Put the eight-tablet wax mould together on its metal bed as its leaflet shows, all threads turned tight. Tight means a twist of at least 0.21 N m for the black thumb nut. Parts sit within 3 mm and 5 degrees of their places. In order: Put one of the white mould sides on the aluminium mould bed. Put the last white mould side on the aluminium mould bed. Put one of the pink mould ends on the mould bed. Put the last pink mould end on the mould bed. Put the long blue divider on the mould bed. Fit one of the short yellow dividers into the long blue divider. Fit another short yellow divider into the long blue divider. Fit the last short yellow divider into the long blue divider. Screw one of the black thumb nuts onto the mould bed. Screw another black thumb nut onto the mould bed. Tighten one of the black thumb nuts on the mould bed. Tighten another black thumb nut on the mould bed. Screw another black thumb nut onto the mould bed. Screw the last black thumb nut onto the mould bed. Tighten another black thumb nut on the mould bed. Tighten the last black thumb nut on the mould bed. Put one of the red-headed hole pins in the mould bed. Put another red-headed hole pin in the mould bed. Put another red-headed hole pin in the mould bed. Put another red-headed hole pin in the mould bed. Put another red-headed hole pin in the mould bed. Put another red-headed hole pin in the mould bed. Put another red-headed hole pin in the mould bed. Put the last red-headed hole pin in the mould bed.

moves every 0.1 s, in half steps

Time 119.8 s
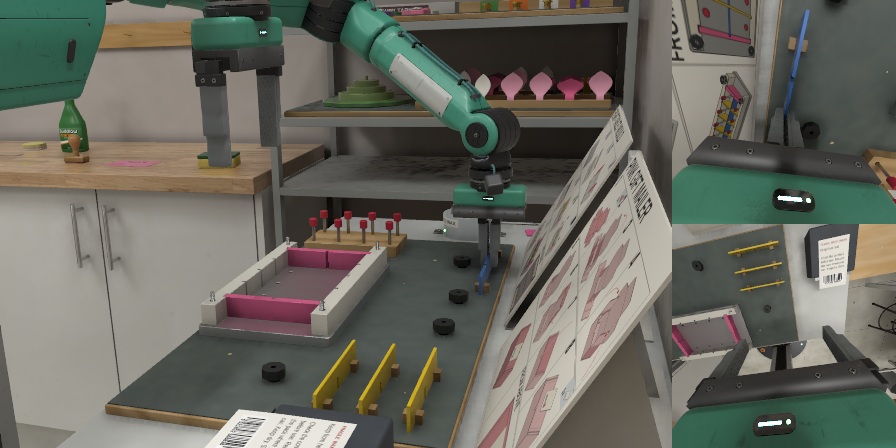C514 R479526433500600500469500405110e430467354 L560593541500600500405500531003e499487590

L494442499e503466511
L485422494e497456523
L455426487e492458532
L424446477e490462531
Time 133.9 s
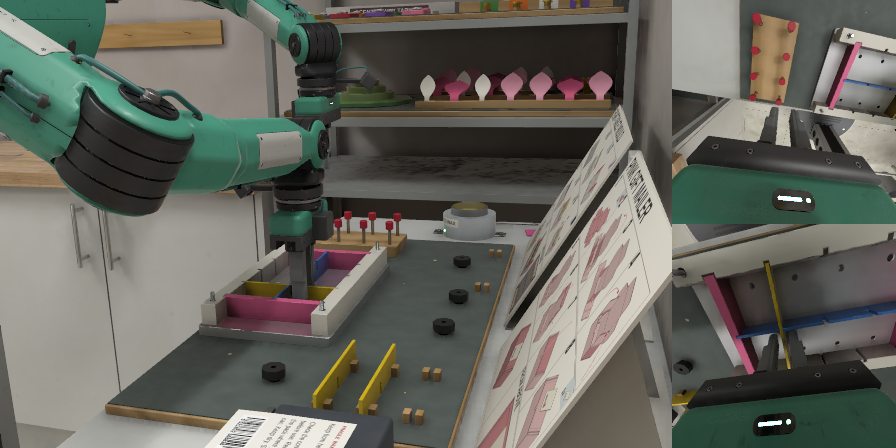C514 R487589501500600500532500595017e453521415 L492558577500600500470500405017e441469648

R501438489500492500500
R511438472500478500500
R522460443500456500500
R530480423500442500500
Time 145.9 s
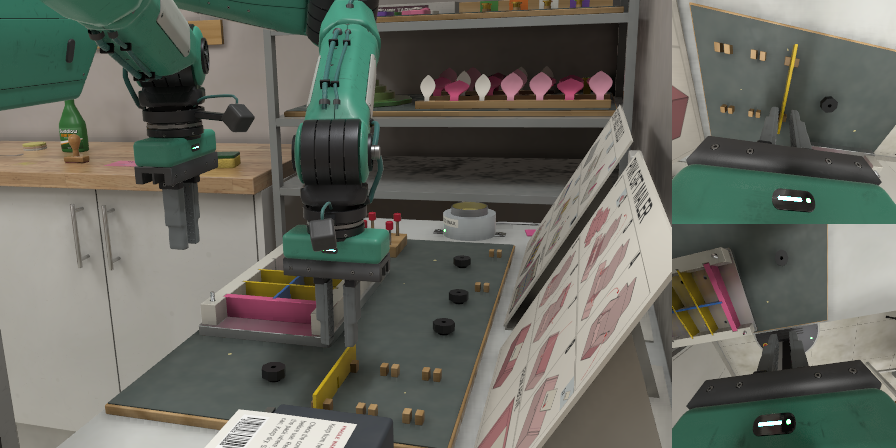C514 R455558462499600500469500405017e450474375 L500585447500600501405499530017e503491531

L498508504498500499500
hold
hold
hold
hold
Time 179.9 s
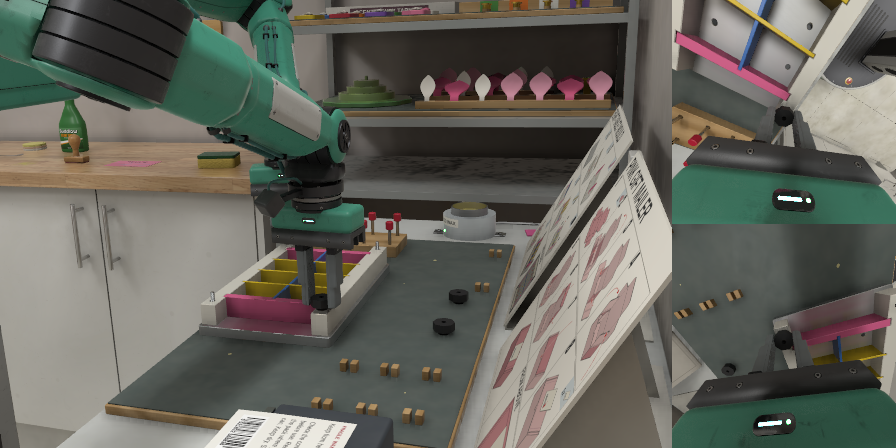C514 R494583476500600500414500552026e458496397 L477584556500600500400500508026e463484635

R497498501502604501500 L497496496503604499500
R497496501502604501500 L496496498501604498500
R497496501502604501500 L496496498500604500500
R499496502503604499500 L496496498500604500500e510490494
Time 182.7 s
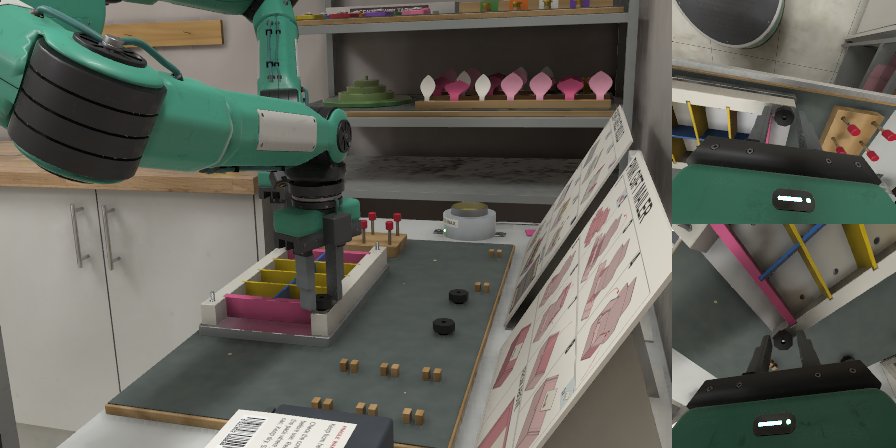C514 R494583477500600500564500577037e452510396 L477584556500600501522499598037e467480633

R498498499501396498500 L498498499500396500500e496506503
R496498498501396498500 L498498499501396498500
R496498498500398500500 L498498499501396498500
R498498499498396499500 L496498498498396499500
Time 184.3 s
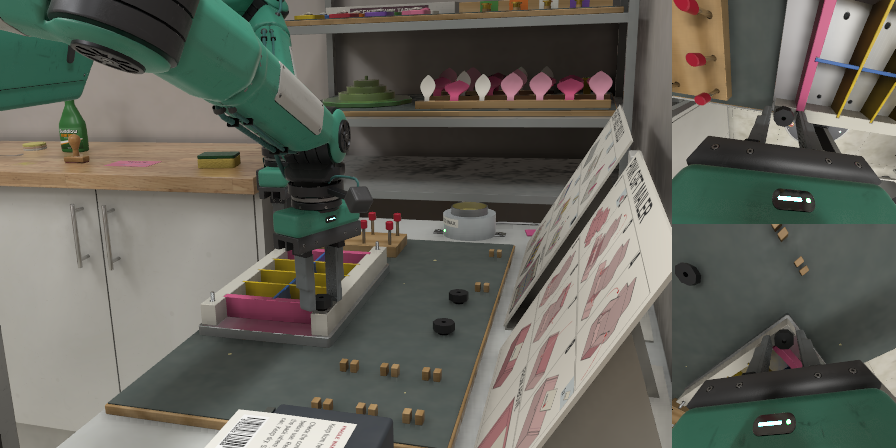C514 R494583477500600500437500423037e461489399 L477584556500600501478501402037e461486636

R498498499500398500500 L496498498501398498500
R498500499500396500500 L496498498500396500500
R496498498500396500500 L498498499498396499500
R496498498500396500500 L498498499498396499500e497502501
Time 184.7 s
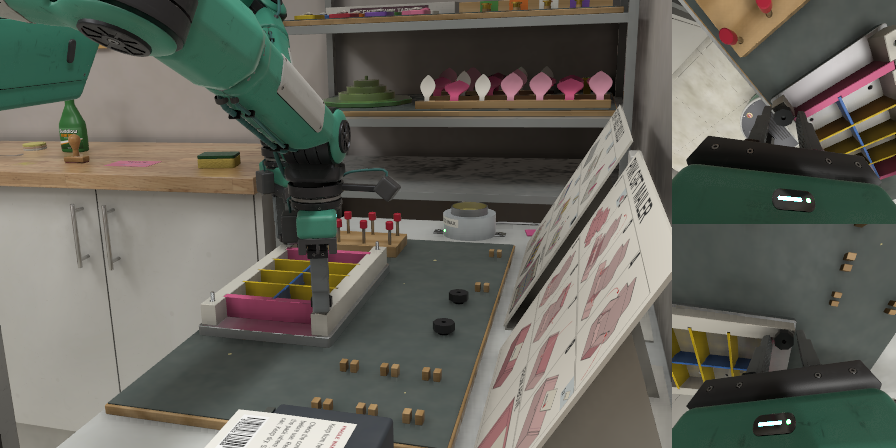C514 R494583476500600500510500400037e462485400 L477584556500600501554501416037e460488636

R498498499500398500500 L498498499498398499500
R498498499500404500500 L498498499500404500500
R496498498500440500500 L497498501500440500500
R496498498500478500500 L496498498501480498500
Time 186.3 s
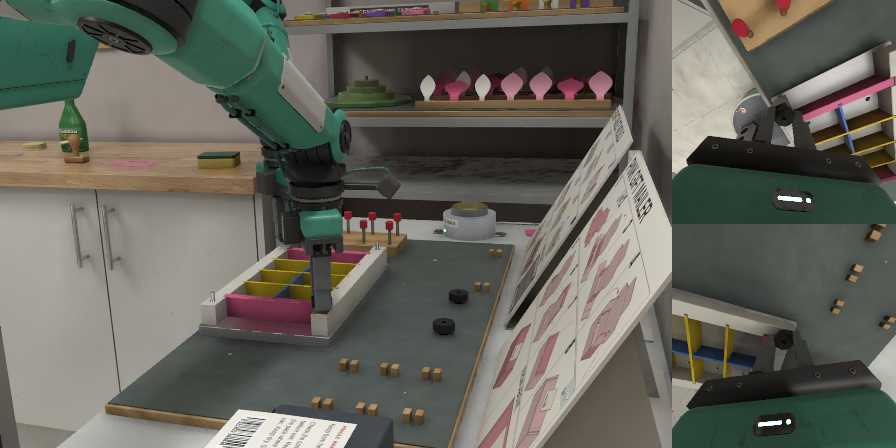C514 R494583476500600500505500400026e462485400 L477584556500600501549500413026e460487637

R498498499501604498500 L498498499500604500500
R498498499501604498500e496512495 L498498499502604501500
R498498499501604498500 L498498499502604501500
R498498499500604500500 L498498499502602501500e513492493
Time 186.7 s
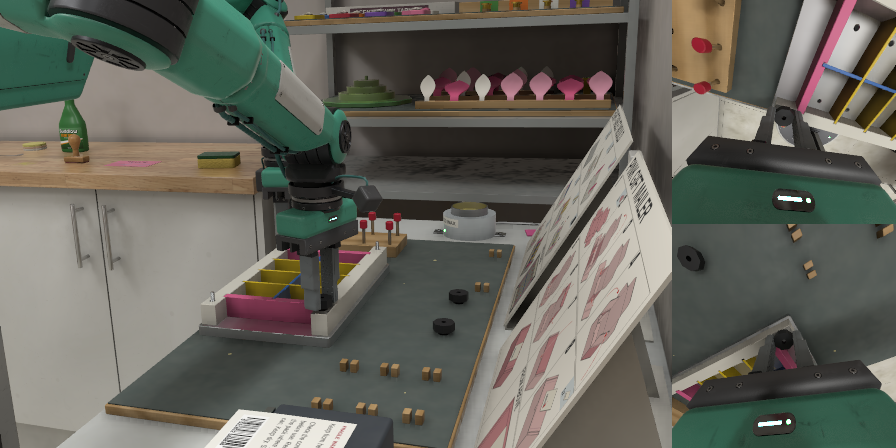C514 R494583476500600500433500426026e461488399 L477584556500600500473500404026e461486636

R498496499500604500500 L498498499502602501500
R498496499500604500500 L498498499502604501500
R498496499500604500500 L498498499503604499500
R498496499500604500500 L498498499503604499500
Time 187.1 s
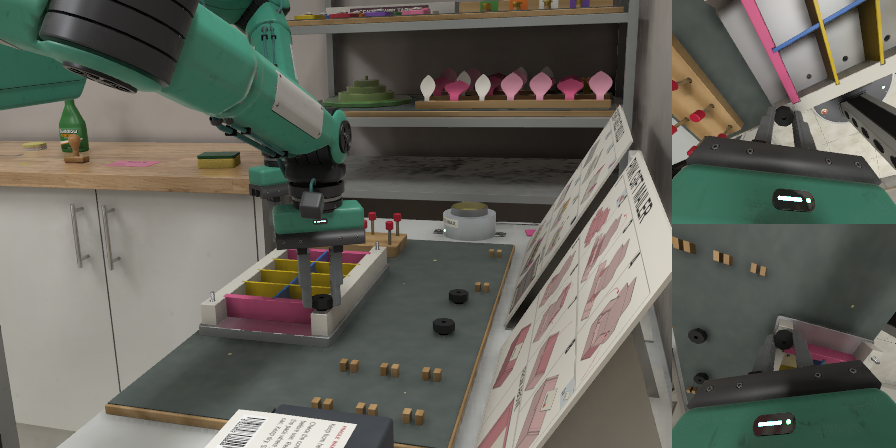C514 R494583476500600500400500496026e460492397 L477584556500600500413500450026e462485636

R497496501500602500500 L498498499503604499500e512492495
R497496501500604500500 L498498499503604499500
R497496501500604500500e494516499 L498496499503604499500
R497496501500604500500 L498496499503604499500
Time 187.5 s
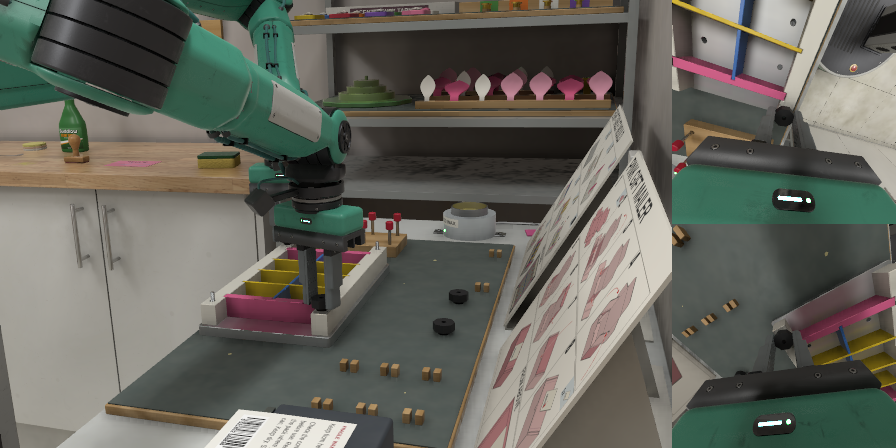C514 R494584476500600500426500567026e458497396 L477584556500600500404500526026e463483635

R497496501500604500500 L498496499503604499500
R497496501500604500500 L498496499503604499500
R497496501501604498500 L498496499503604499500e515494490
R497496501501604498500 L498496499501604498500
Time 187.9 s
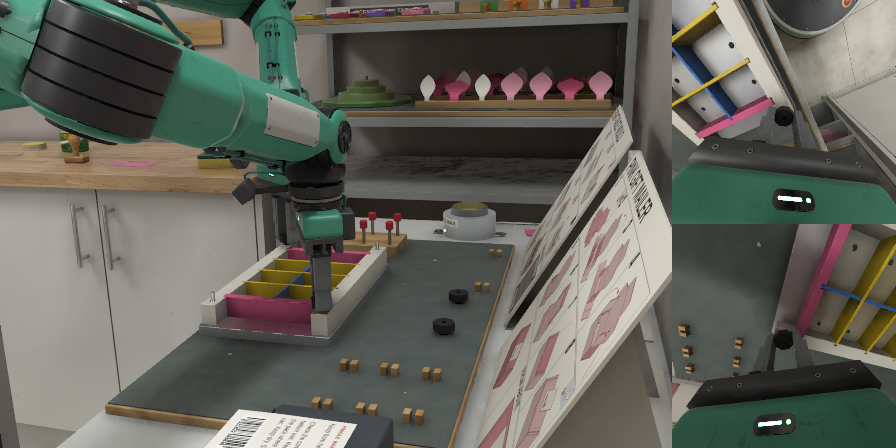C514 R494584476500600500496500600026e456502396 L477584556499600500451500587026e465482634

R497494501501604498500 L498496499501604498500
R497494501501604498500e490522501 L498496499501602498500
R499494502500604500500 L498496499501604498500
R499494502501604498500 L498496499501604498500e514488491
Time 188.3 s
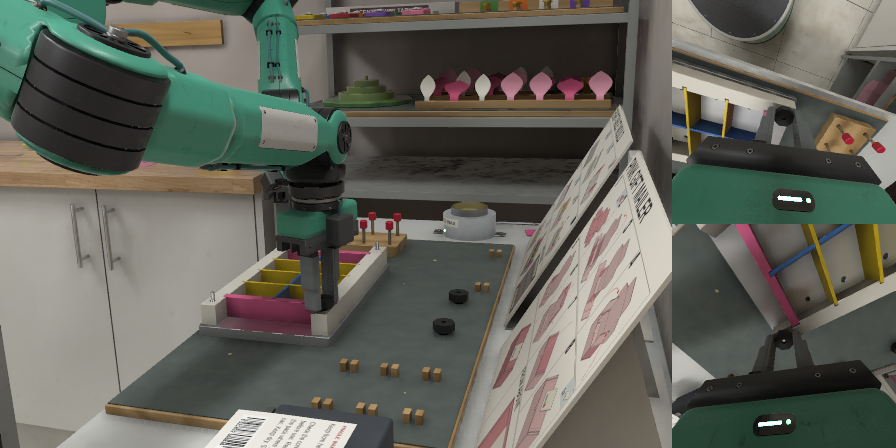C514 R494584476500600500568500574026e453508395 L477584556499600500526500597026e466480634

R499494502501604498500 L498496499501604498500
R499494502501604498500 L498496499501604498500
R499494502503604499500 L496496498501604498500
R499494502503596499500e488526505 L496496498501596498500
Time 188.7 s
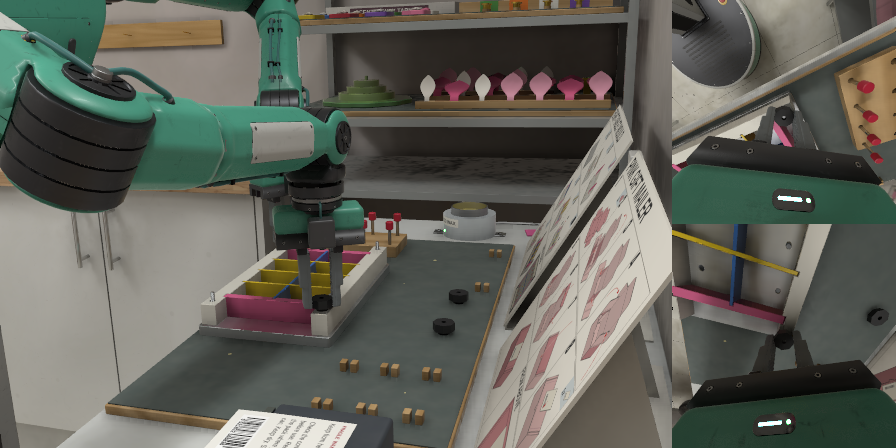C514 R494584476500600500600500505026e449515396 L477584556500600501586500551026e468478633

R499494502501560498500 L496496498501560498500
hold
hold
hold
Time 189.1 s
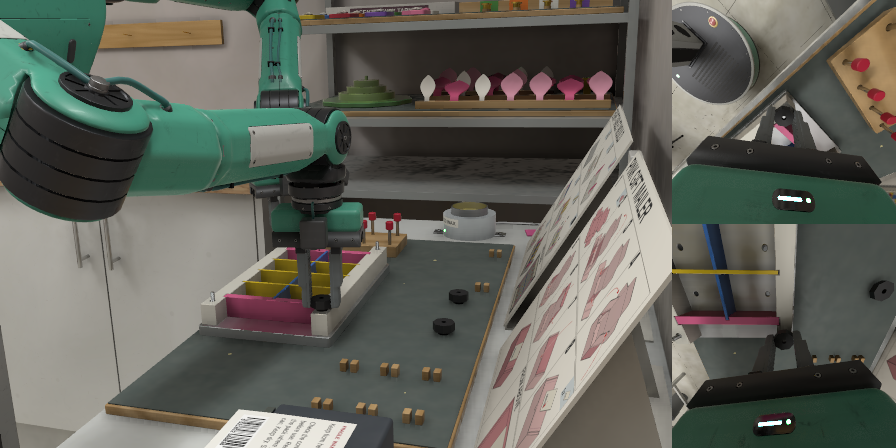C514 R494584476500600500599500487026e448517396 L477584556500600501594500534026e469478632

R499494502501500498511 L498496499501500498511
hold
R499494502
R498498499500498500500
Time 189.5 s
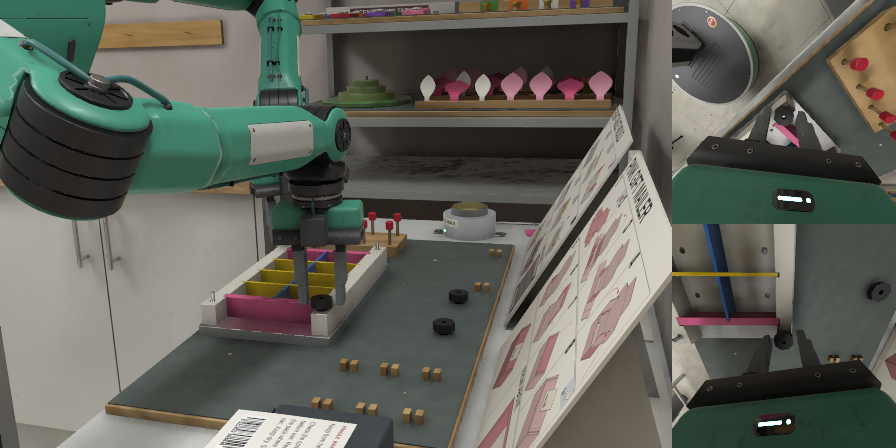C514 R494583477500600500599500487037e448517396 L477584556500600501594499534037e469478632

R498500499500474500500 L496498498500476500500e506500494
R496500498500434500500 L496498498500434500500
R496498498500406500500 L498498499498406499500
R496498498500398500500 L498498499498398499500
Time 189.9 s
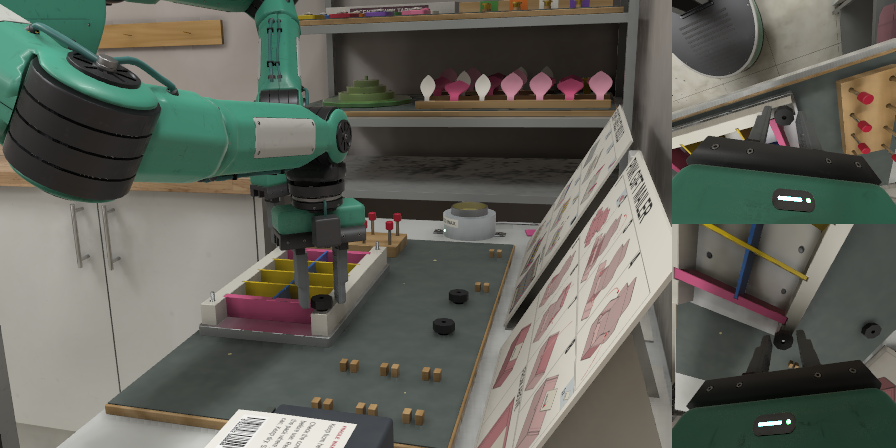C514 R495583476500600500592500538037e450513396 L477584556500600500565500576037e468478633

R498498499500396500500 L498498499501396498500
R496498498500396500500 L498498499501396498500e497508501
R496498498500398500500 L496498498500396500500
R498498499500396500500 L496498498498396499500
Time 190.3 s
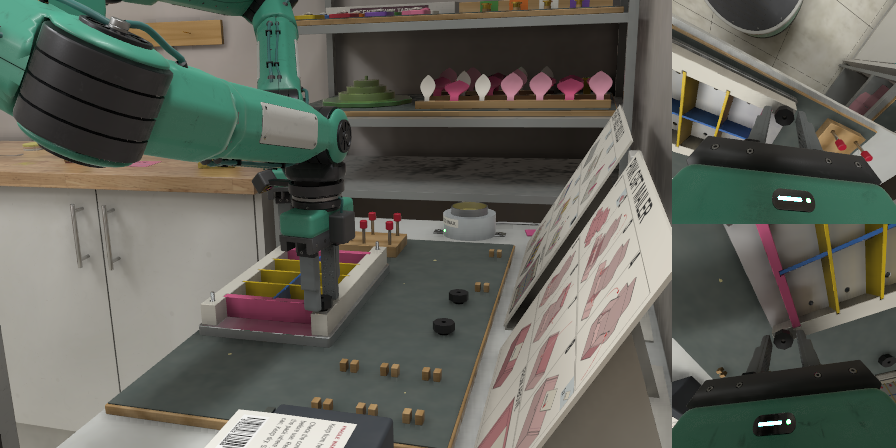C514 R494583476500600500539500592037e453507395 L477584555500600501492499600037e466480634

R498498499500396500500 L498498499498396499500
R496498498500396500500 L498498499500396500500e500504500
R496498500500398500500 L497498501500398500500
R498496499501396498500 L498498499501396498500
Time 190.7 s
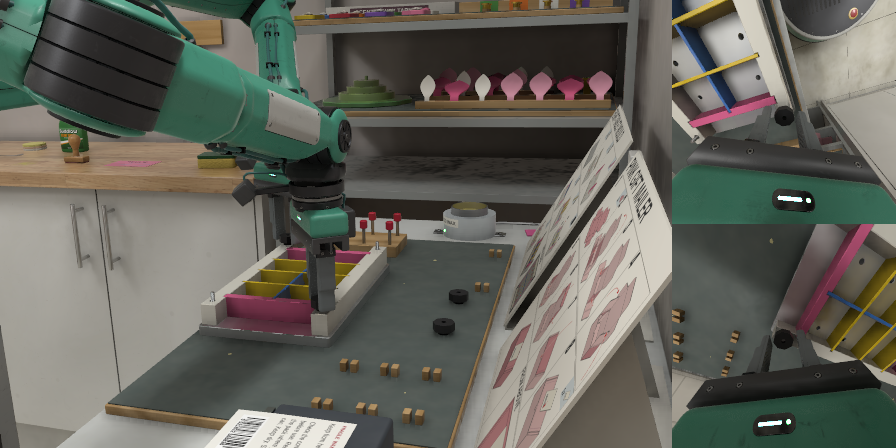C514 R494583476500600500462500593037e456501396 L477584556500600501424500565037e465482634

R498498499500396500500 L496498498501396498500
R496498498500396500500 L496498498500396500500
R496498498500396500500 L498498499498396499500
R496498498500396500500 L498498499498396499500e496502503
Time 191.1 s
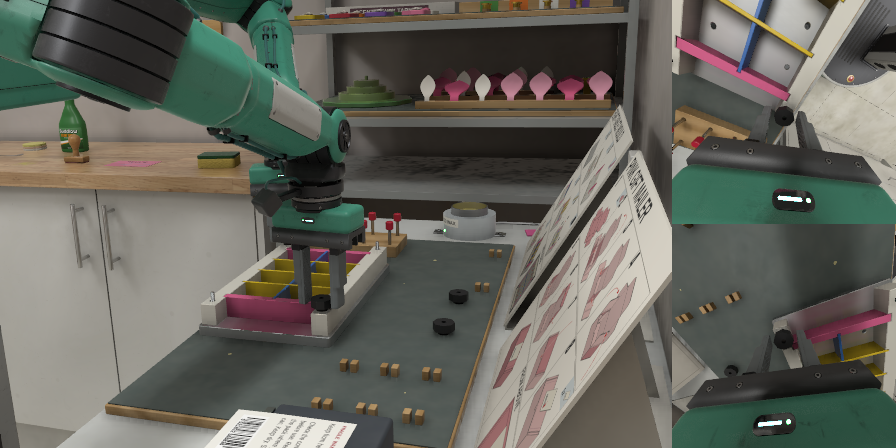C514 R494583476500600500408500538037e458496397 L477584556500600501400500491037e463484635

R498498499500398500500 L496498498500398500500
R498498499500398500500 L498498499500398500500
R498498499500396500500 L498498499500396500500
R496498498500396500500 L498498499499396497500
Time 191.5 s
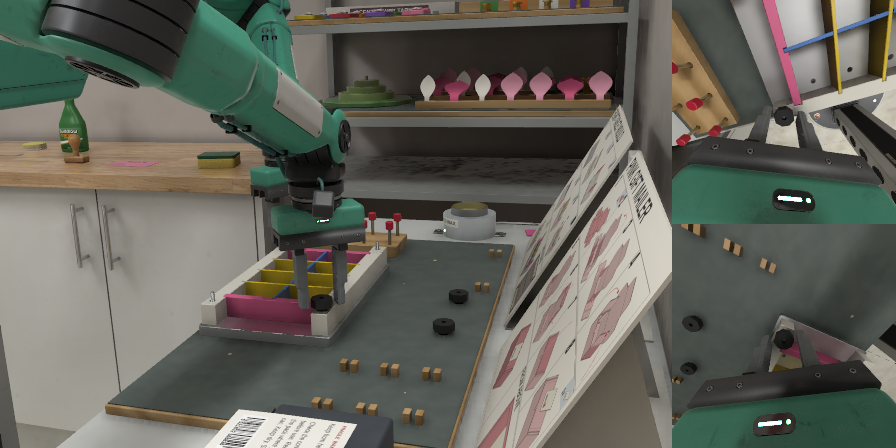C514 R494583476500600500407500462037e460492398 L477584556500600501435501424037e462485636

R496498498500420500500 L496498498499420497500
R496498498500462500500 L496498498500462500500
R498498499500490500500 L498498499500490500500
hold
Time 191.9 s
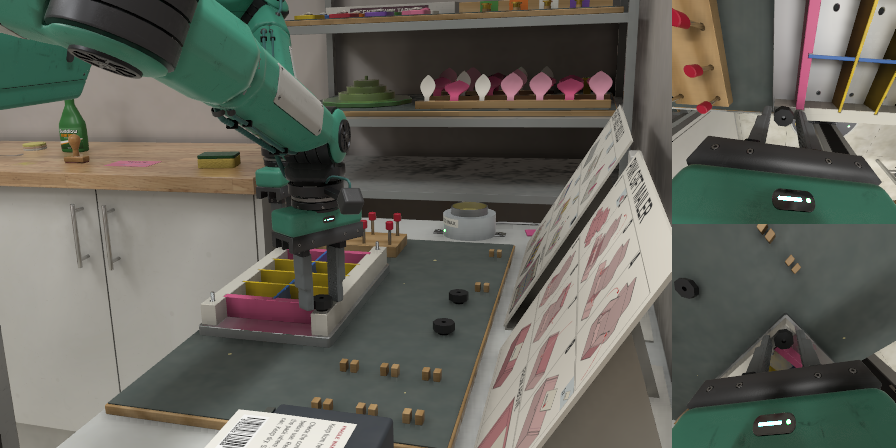C514 R495583476500600500421500439037e461490398 L477584556501600501458501409037e461486636

hold
R496498498500500500463 L496498498500500500463
hold
hold
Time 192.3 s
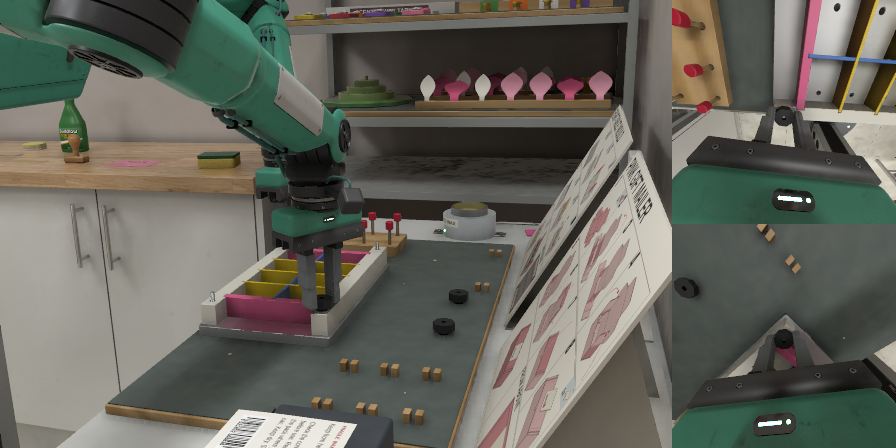C514 R494583476500600500421500439026e461490398 L477584556501600501459501409026e461486636

R498498499
R498498499500524500500e503500504 L496498498500524500500e506494497
R498498499500564500500 L496498498500564500500
R498498499500590500500 L496498498502590501500
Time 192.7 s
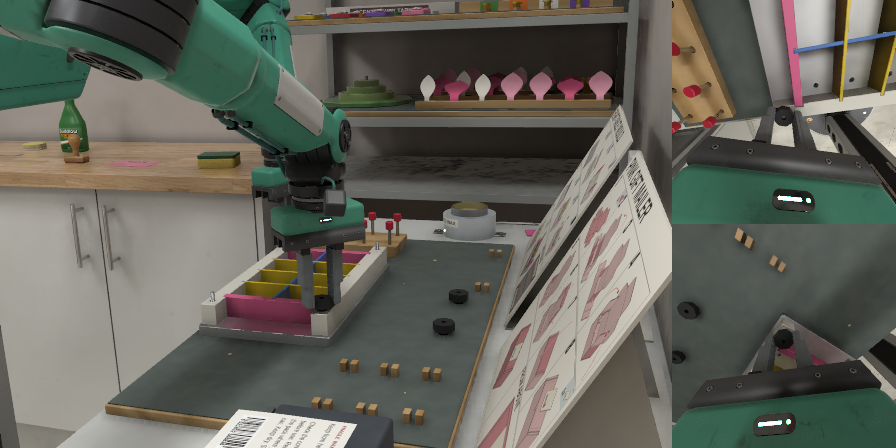C514 R494583476500600500406500466026e461490398 L477584556501600501432501426026e462485636

R498498499500598500500 L496498498502598501500
R498498499501600498500 L496498498502600501500
R498498499501600498500 L498498499502600501500e512490495
R498498499500600500500 L498498499502600501500
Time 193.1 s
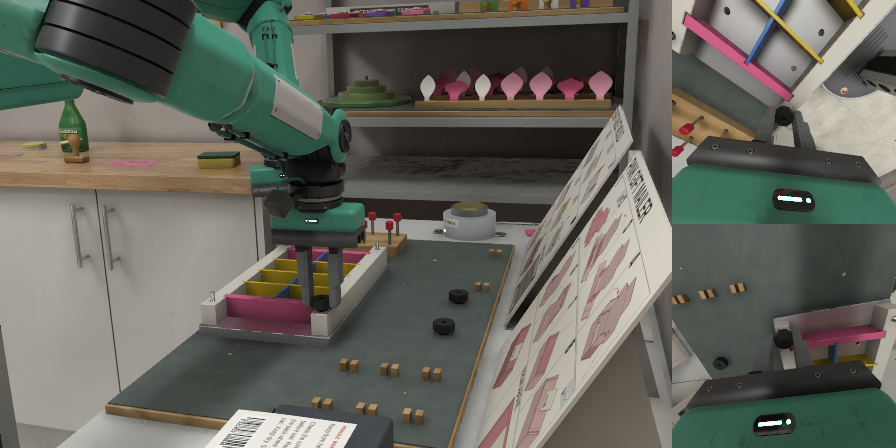C514 R495583476500600500408500540026e459495397 L477584556500600500400500492026e463484635

R498498499500600500500 L498498499502600501500
R497498501501600498500e494518499 L498496499503600499500
R497498501501600498500 L498496499503598499500
R497498501501600498500 L498496499503600499500
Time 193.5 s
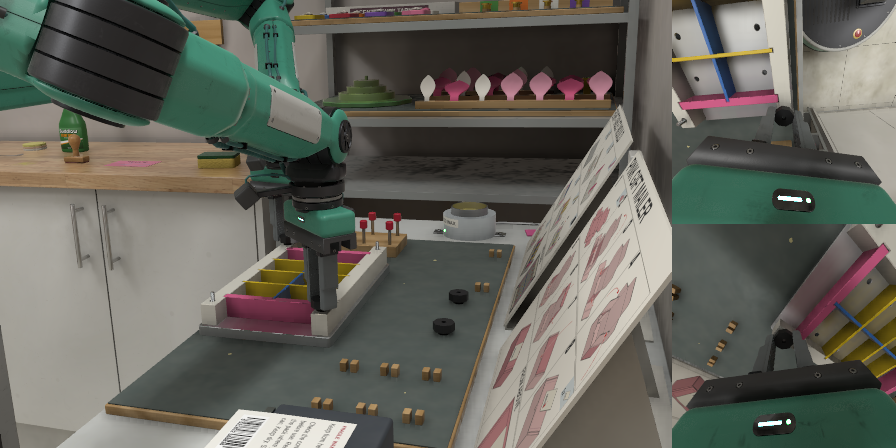C514 R495583476500600500461500592026e457499396 L477584556500600500422500562026e464483635

R497496501501600498500 L498496499503600499500e513490493
R497496501501600498500 L498496499503600499500
R497496501501598498500 L498496499503600499500
R497496501501598498500 L498496499503600499500
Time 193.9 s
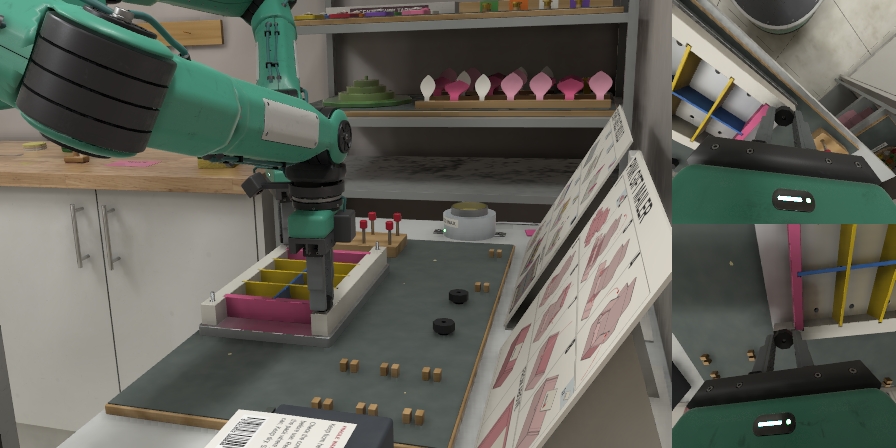C514 R494583476500600500534500594026e454505395 L477584556500600500486500599026e465481634

R497496501500600500500e490524501 L498496499503600499500
R497496501500578500500 L498496499503576499500
R499496502500538500500 L498496499503538499500e515492490
hold
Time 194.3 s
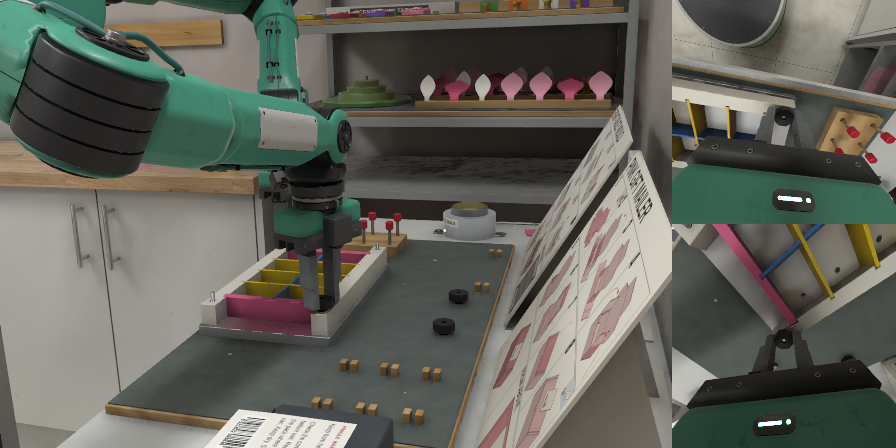C514 R494583476500600500571500571026e453509395 L477584556500600500530500595026e467479634

hold
hold
R499496502501520498500 L499496497503532499500
R499496502501536498500 L499496497503556499500
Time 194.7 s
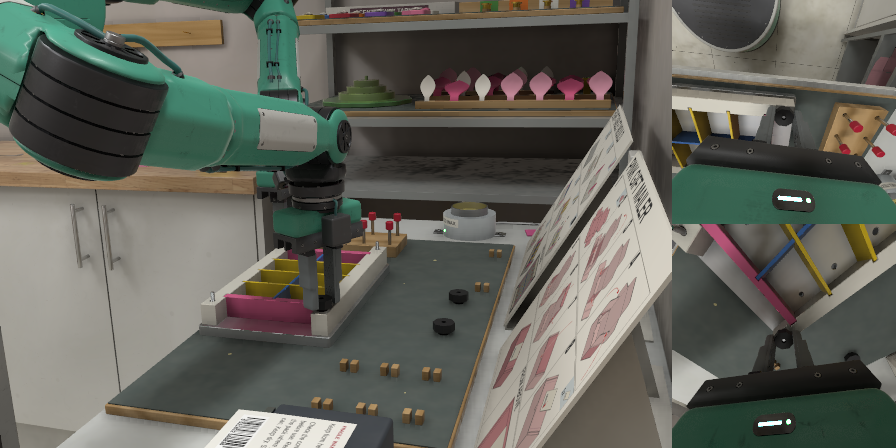C514 R494583476500600499577500563026e452509395 L477584556500600501544499590026e467479633

R499496502503528499500 L499496497500542500500
hold
L498496499500506500500
hold
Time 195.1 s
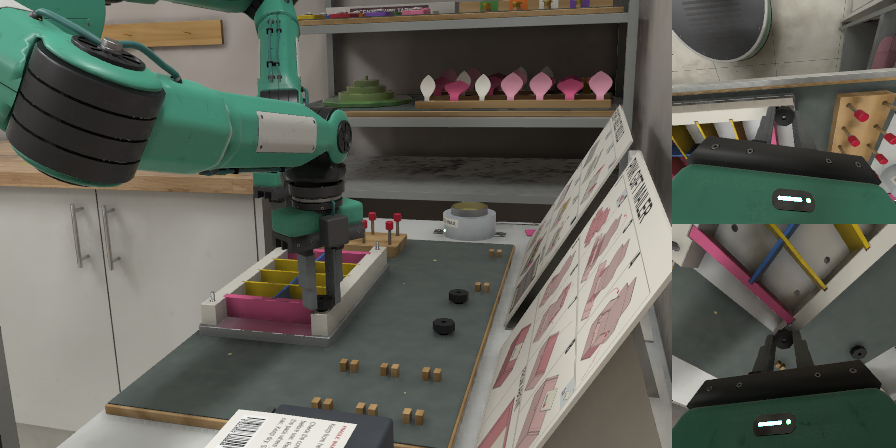C514 R494583476500600500582500557026e452510395 L477584556500600501553499584026e468479633

R499496502501502498514 L498496499500504500514
hold
hold
L496498498
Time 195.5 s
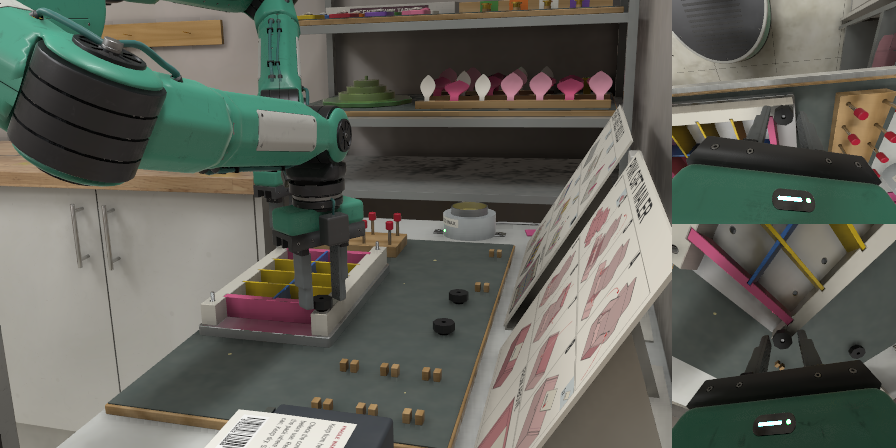C514 R495583477500600500582500557040e452510395 L477584556500600501555500584040e467479633

R496496498 L496496498
R496486498 L496486498501498498500
R503474499500494500500 L498474499501492498500
R531474501500472500500 L502468505500470500500
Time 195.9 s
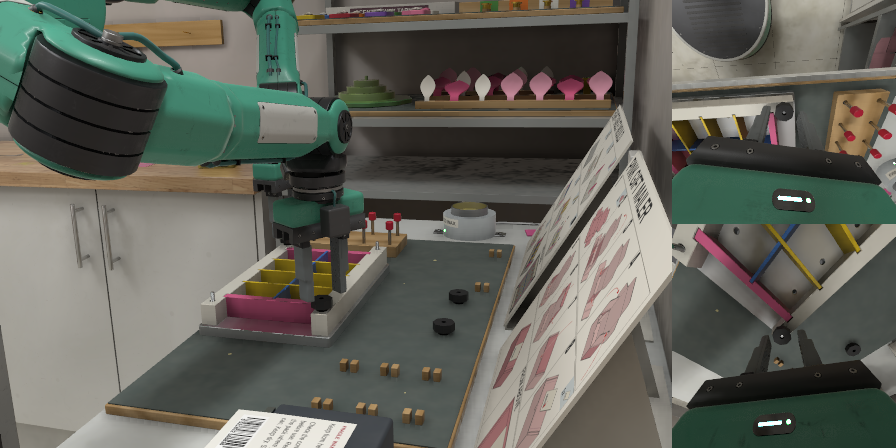C514 R496580477500600500580500560040e452509395 L477580556501600501550499586040e467478634

R562480504500448500500 L505470512500446500500
R579488506500436500500 L508476515500436500500
R580494507500432500500 L508480515500434500500
R581496505498430499500 L507480513500432500500
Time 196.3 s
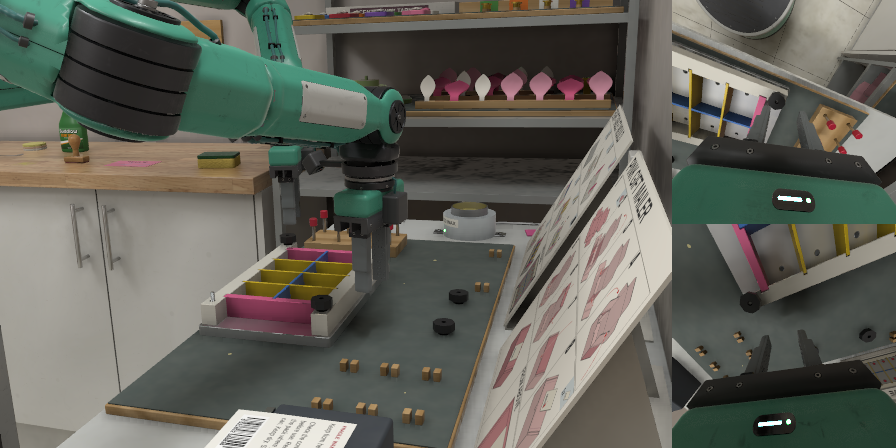C514 R513578478499600500543500590040e458503403 L480575559500600501504499600040e461476638

R580498504499430497500 L507482513500434500500
R581502505501430498500 L507482513500434500500
R578512503501434498500 L509484514501432498500
R560532503501448498500 L507484513501432498500
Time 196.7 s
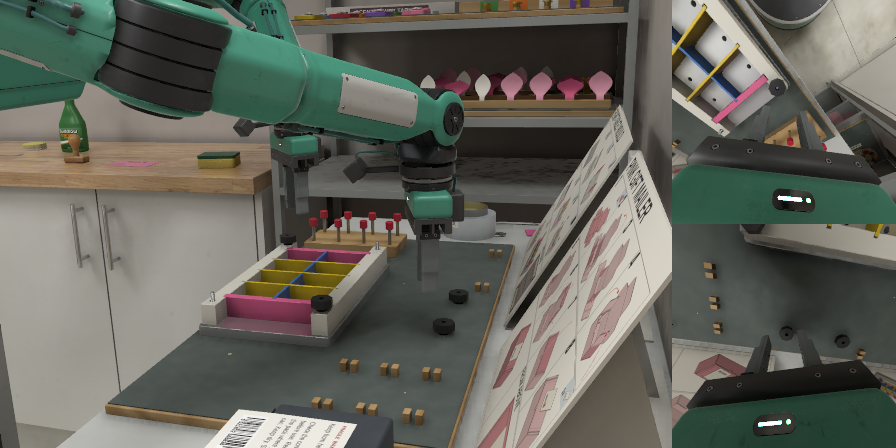C514 R531580479500600501494499600040e463500417 L482572562500600501454499589040e457475640

R539550503501464498500 L507484513498434499500
R518546501498482499500 L507484513498434499500
R503530499 L507484513500434500500
R496514498501500498500 L507484513500434500500
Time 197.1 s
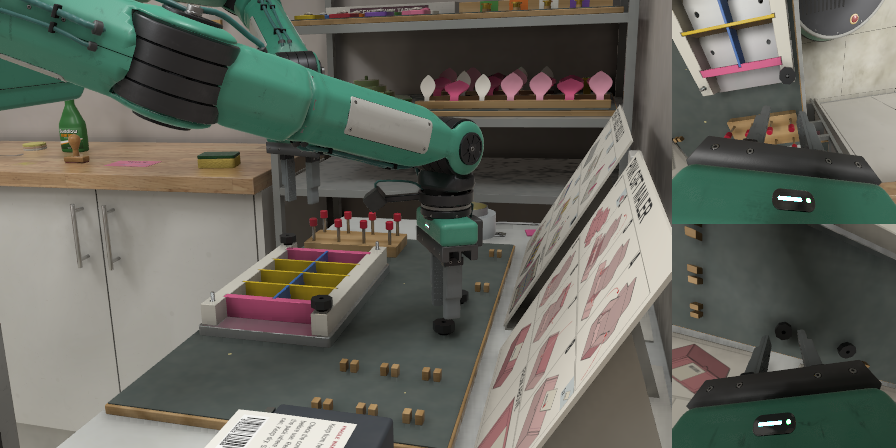C514 R535589479499600500482500598040e463504427 L484569565500600501417500555040e453474643

L509484514501434498500
L507484513500434500500
L509484514500432500500
L509484514500432500500
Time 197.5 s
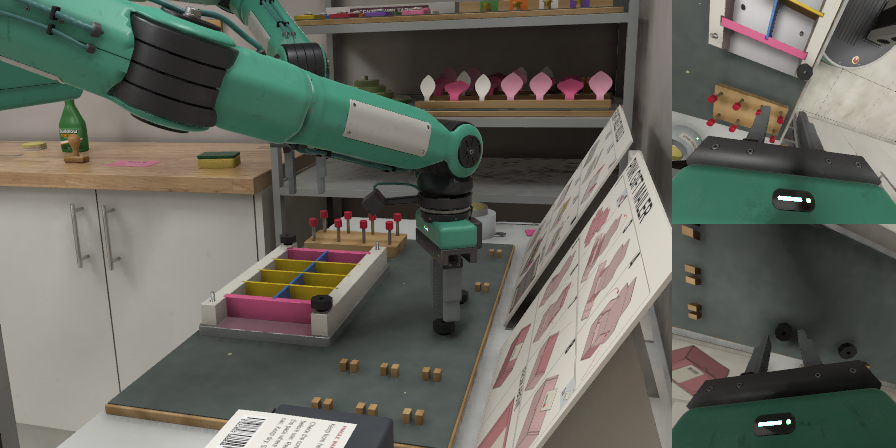C514 R535589479500600501482499598040e463504427 L486565569500600501400500507040e450472644

L507484513500434500500
L506484515500434500500
L507484513501432498500
L507484513501432498500
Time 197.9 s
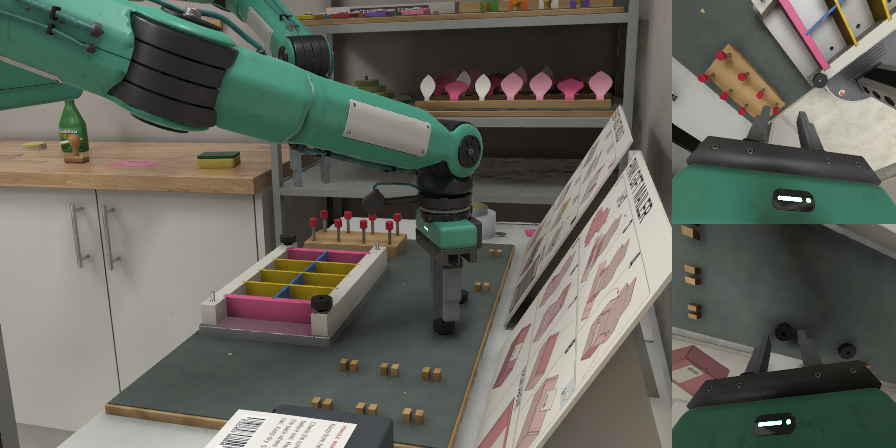C514 R535589479500600501482499598040e463504427 L488562572500600501409501458040e446471646

L507484513498434499500
L509484514498434499500
L509484514500434500500
L507484513500434500500
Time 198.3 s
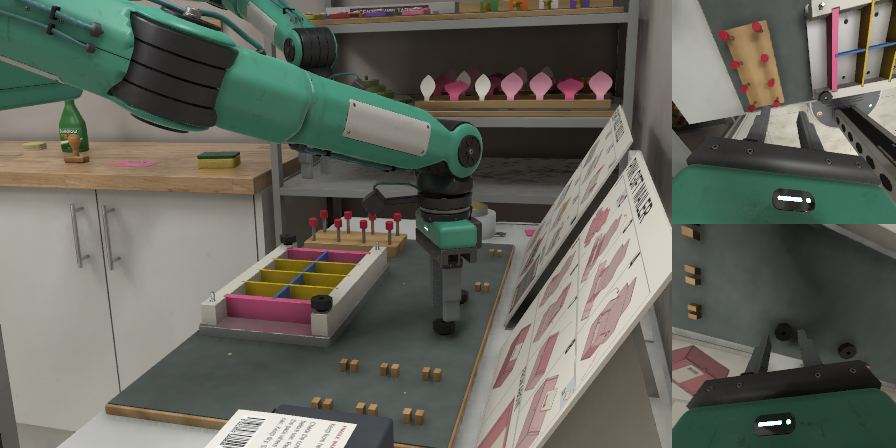C514 R535589479500600500482499598040e463504427 L490559575500600501441501419040e444470647

L505486512500438500500
L504488509501454498500
L503492504501470498500
L500494500500486500500
